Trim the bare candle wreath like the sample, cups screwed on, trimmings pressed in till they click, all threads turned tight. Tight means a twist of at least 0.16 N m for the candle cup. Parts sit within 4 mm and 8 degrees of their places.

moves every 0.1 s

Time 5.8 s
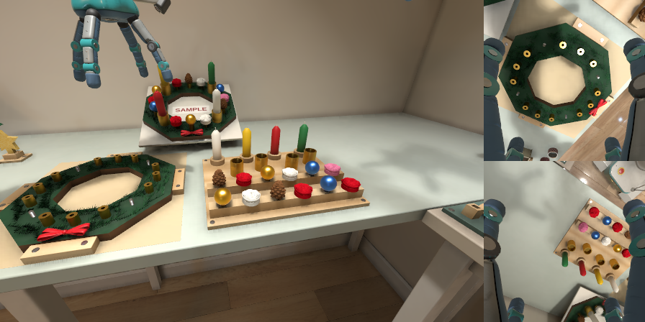C528 R568478337500600501400500503126t500427623i572500623m500572623r428500623e608440278 L452508341500600500600500496126t500573623i573500623m500427623r427500623e399466293 E502528

R500498499 L500498499
E491499
E468497
L500499499 E436495
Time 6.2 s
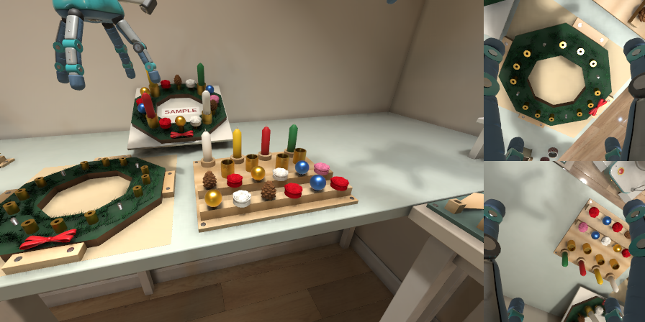C528 R563478339500600500400500498126t500427623i572500623m500572623r428500623e605440282 L447508339500600500600500501126t500573623i573500623m500427623r427500623e396466289 E498527

E403493
E378491
E364489
E363489
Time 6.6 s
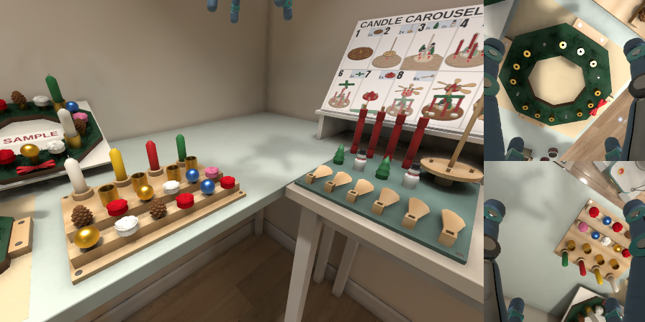C526 R505479356500600501412500453126t500427623i572500623m500572623r428500623e568441324 L402509303500600500589500546126t500573623i573500623m500427623r427500623e379466234 E468525

E376490
R501499499 E401492
E436495
hold
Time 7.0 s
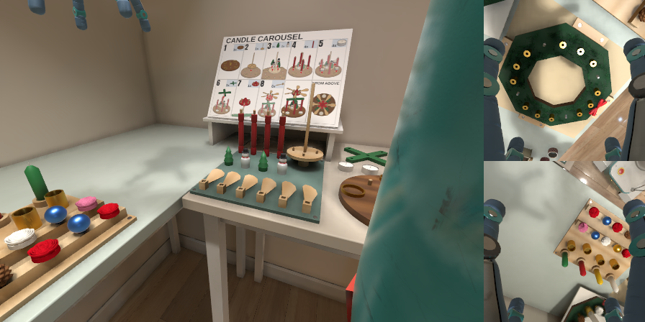C523 R446478344500600501442500418126t500427623i572500623m500572623r428500623e517440345 L378507251500600500558500581126t500573623i573500623m500427623r427500623e389465180 E444523

hold
hold
hold
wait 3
R501495499 L501495499
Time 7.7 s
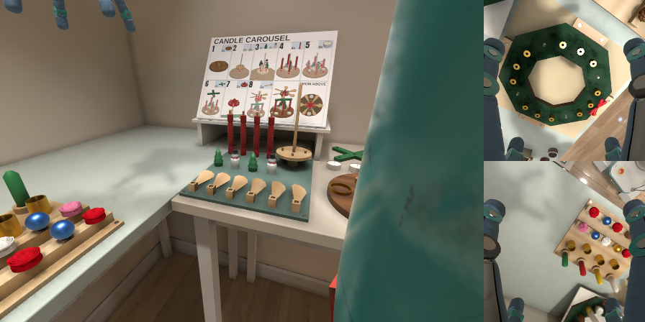C523 R441478342500600501446500416126t500427623i572500623m500572623r428500623e512440346 L377507245500600500555500584126t500573623i573500623m500427623r427500623e391465175 E443523

R501489499e499494501 L501489499e500491500
R501481499e499487501 L501481499e501482500
R501475499e499483500 L501474500e501478501
R501474499e498483500 L501474500e501479501
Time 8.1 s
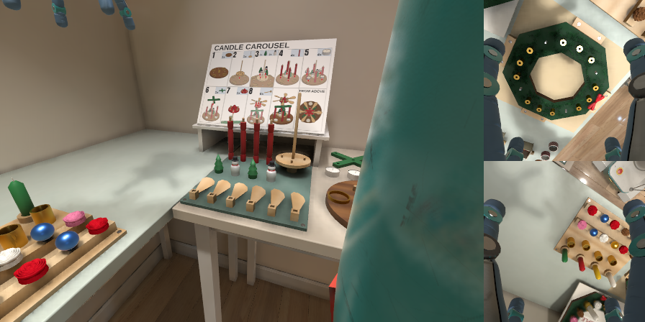C523 R440479341500600501447500415126t500427623i572500623m500572623r428500623e511443346 L378509244500600500554500584126t500573623i573500623m500427623r427500623e393467173 E443523

R501475500e499482500 L501475500e501479500
R501477500e500481500 L501478499e501479500
R501480499e500483500 L501480499e500481500
R501480499e499484501 L501480499e500482500
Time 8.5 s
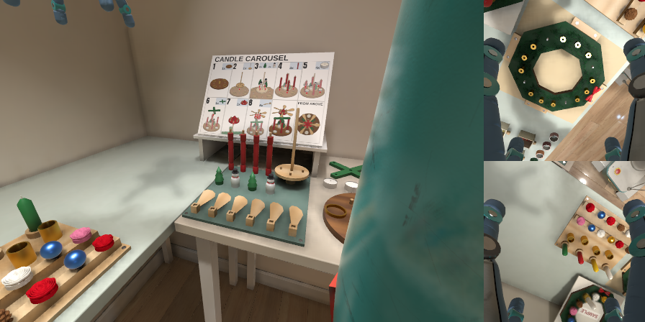C523 R446477344500600501446500416126t500427623i572500623m500572623r428500623e516442347 L381506248500600500555500583126t500573623i573500623m500427623r427500623e396465177 E443523

R501481499e499484501 L501481499e500481500
R501486500e500486502 L501485500e500484499
R501493499e500494502
hold
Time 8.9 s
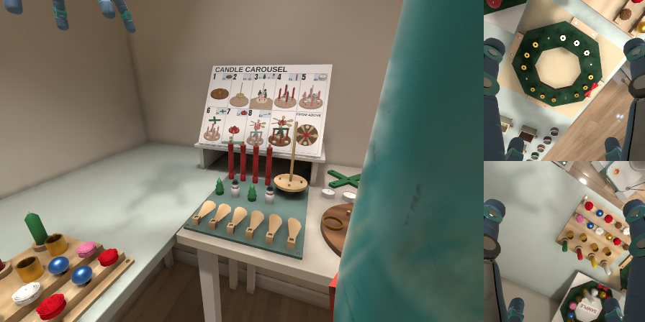C523 R439479343500600501447500415126t500427623i572500623m500572623r428500623e509445348 L376509246500600500554500584126t500573623i573500623m500427623r427500623e392466176 E443523

hold
hold
L501497499
hold
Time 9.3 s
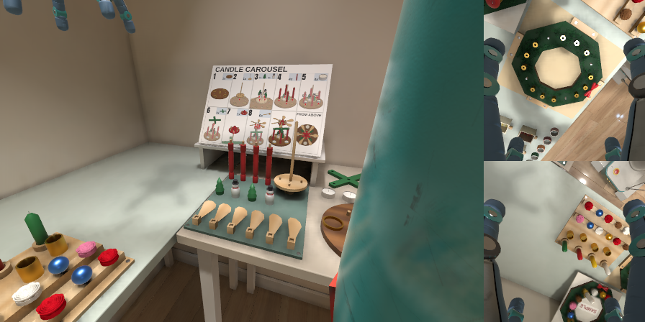C523 R439479343500600500447500415126t500427623i572500623m500572623r428500623e510445348 L376509246500600500554500584126t500573623i573500623m500427623r427500623e392467176 E443523

B500500497
B500500491
B500500483
B500500475
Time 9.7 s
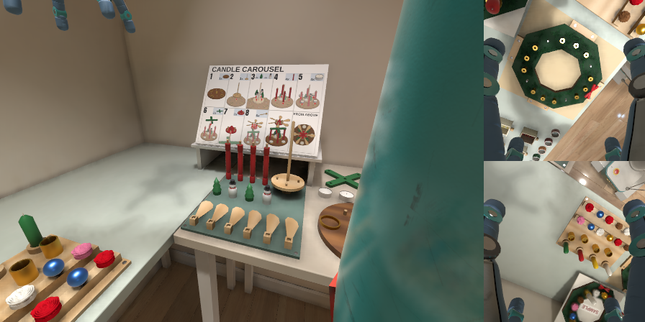C523 R440479343500600501446500416126t500427623i572500623m500572623r428500623e511445348 L377509247500600500555500584126t500573623i573500623m500427623r427500623e391467176 E443523

R503498500 L502498500 B500499469
B500497464
B500496459
B500495454
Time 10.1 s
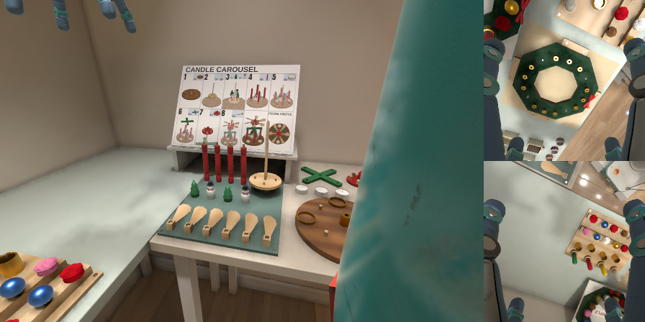C524 R443481341500600501446500416126t500427623i572500623m500572623r428500623e513447346 L379510245500600500555500584126t500573623i573500623m500427623r427500623e394468175 E443523

L501499501 B500493449
R501499501 B500491445
B500489440
B501487434
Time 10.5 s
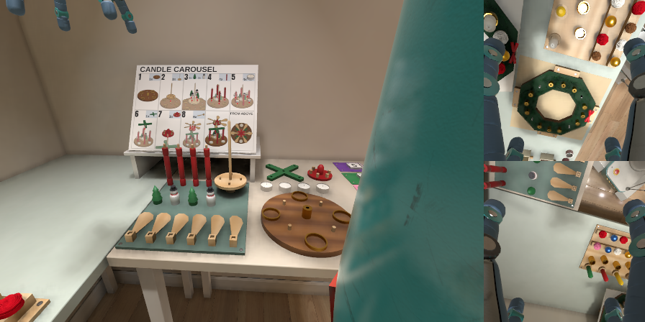C523 R445479343500600501444500417126t500427623i572500623m500572623r428500623e515445346 L379509248500600500556500583126t500573623i573500623m500427623r427500623e392467178 E443523

B502485429
B503482428
L500499501 B503480429
B503477430
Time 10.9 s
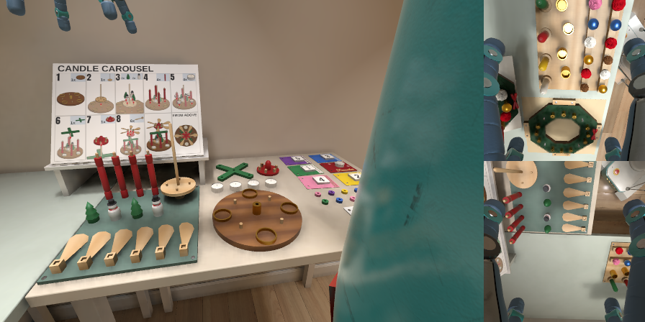C523 R441479340500600501446500416126t500427623i572500623m500572623r428500623e515446345 L378509244500600500554500584126t500573623i573500623m500427623r427500623e391467177 E443523

B502474430
B502471428
R501499501 L500499501 B502468426
B502465429
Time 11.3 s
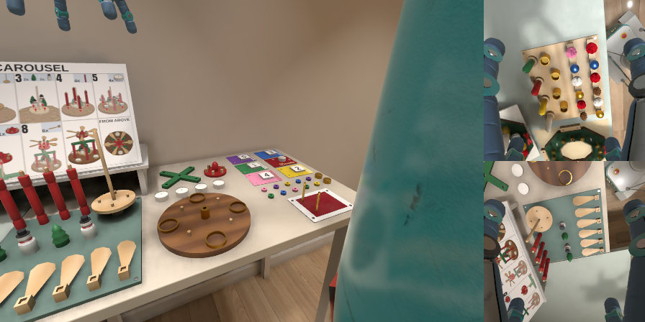C523 R440478344500600501447500415126t500427623i572500623m500572623r428500623e515445350 L378508247500600500554500584126t500573623i573500623m500427623r427500623e391466182 E443523

B502462436
B502459440
B501455443
B500452445
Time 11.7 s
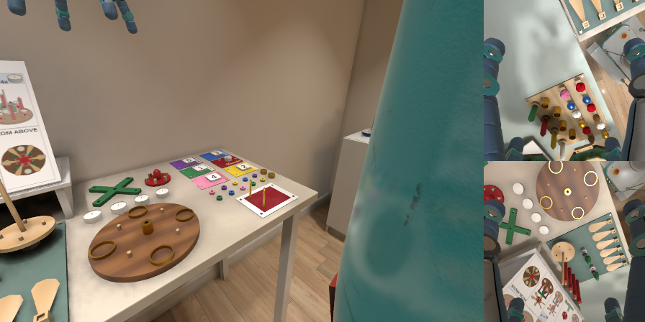C523 R444478345500600501444500417126t500427623i572500623m500572623r428500623e514444348 L377508251500600500557500582126t500573623i573500623m500427623r427500623e390466180 E443523

B500449448
B500446451
B500444453
B499441457
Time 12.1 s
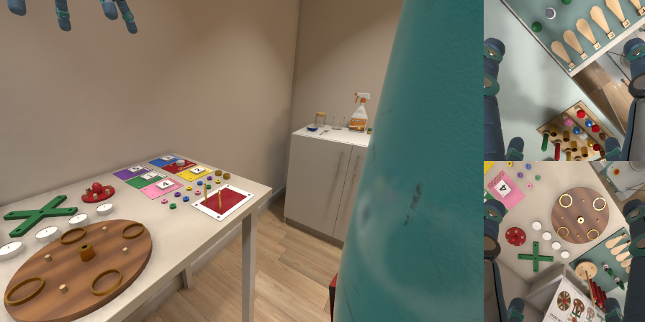C523 R444479342500600501445500416126t500427623i572500623m500572623r428500623e514445346 L378509247500600500556500583126t500573623i573500623m500427623r427500623e392466176 E443523

B498439461
L501498499 B498436467
R500498499 B498433472
B499431477
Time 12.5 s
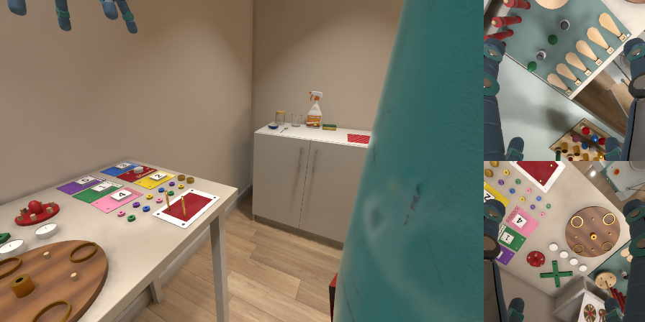C523 R442480343500600500445500416126t500427623i572500623m500572623r428500623e512446347 L377510247500600500556500583126t500573623i573500623m500427623r427500623e391468176 E443523

B499430475
B499429469
B500429460
R502498500 B502429453
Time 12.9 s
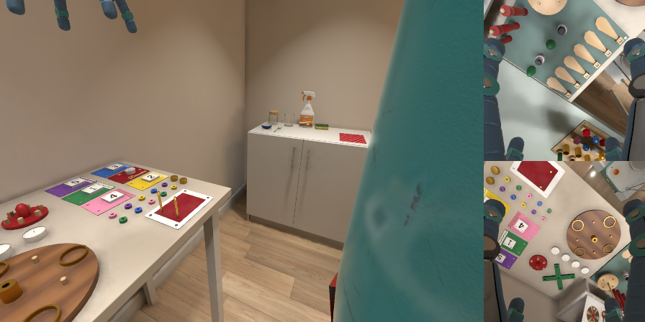C523 R444480343500600501444501417126t500427623i572500623m500572623r428500623e514446346 L378510248500600501557500582126t500573623i573500623m500427623r427500623e390468178 E443523

B506428467
R499502504 B509427503
R496499496 B512426520
R500496492 L500498492 B522426521
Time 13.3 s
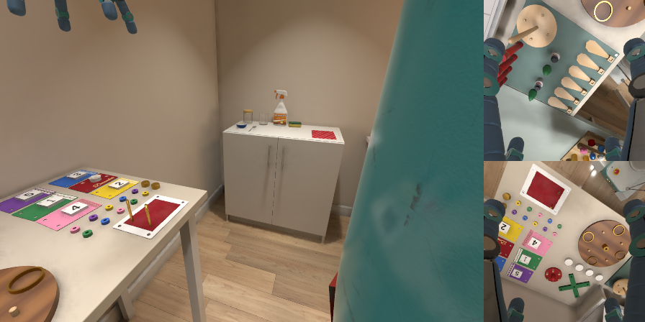C523 R441481341500600500446500416126t500427623i572500623m500572623r428500623e511447345 L377511244500600500555500584126t500573623i573500623m500427623r427500623e392468174 E443523

R503497499 B536427521
B547428522
R493503504 B552429522
B551429522
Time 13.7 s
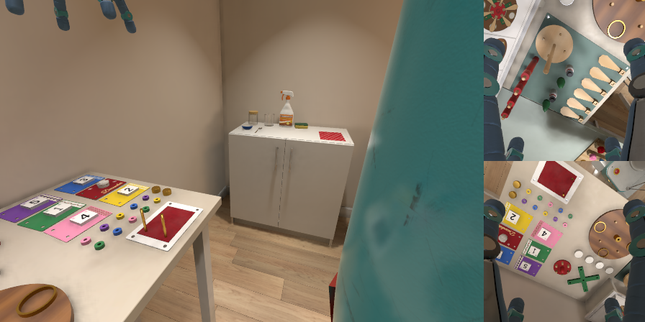C523 R439484338500600500447500416126t500427623i572500623m500572623r428500623e510449342 L376513241500600500554500584126t500573623i573500623m500427623r427500623e391471170 E443523

B543430523
B529430524
B515430526
B507430530
